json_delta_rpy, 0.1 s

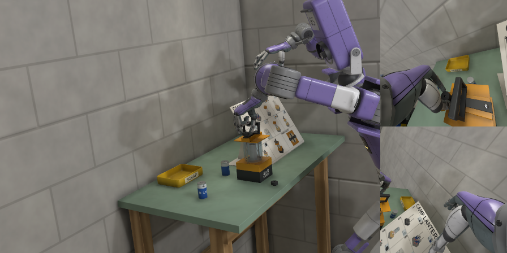R 321 -382 391, 34 0 -94, 94 0 34, 96, tips 15 -12 123, 21 106 124, 4 106 125, -13 107 122. L 468 -82 203, 0 0 -100, -100 -6 0, 13, tips 15 -27 124, 16 -67 125, 6 -44 68, -10 -40 60. Base. Camera 593 1596 643, 5 -97 -23, -99 -3 -11

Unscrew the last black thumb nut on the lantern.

{"left": {"position": {"x": -0.6, "y": 0.1, "z": 0.0}, "rotation": {"roll": 0.0, "pitch": 0.0, "yaw": -11.0}, "grip": 0.18, "thumb": {"thumb_x": 0.1, "thumb_y": 1.0, "thumb_z": 0.0}}}
